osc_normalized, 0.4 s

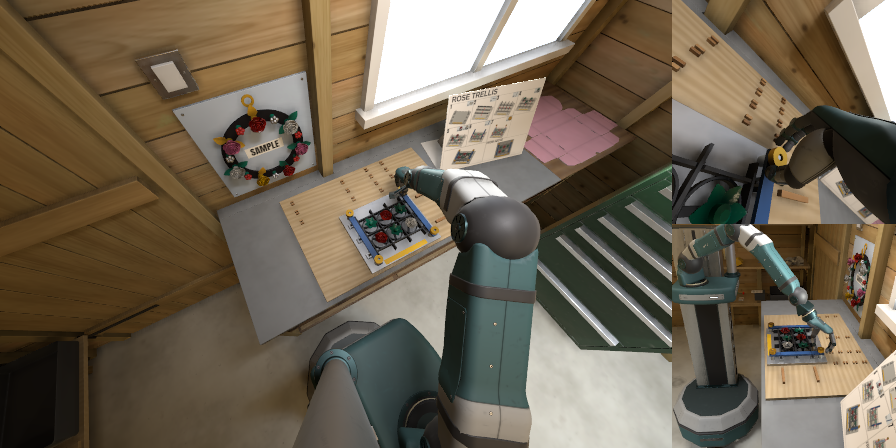R 435 578 869, 19 -6 -98, 32 95 0, 32, tips 15 22 124, 24 69 125, 6 70 125. Base. Head 63 63. Camera -31 230 1585, 21 41 -89, 89 -45 0

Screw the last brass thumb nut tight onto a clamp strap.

[-0.002, -0.003, 0.000, -0.037, -0.095, 0.128, 0.52, 0.000, -0.012, 0.001, 0.000, -0.030, 0.000, 0.002, -0.045, 0.000, 0.000, 0.000, 0.000, 0.000, 0.000]
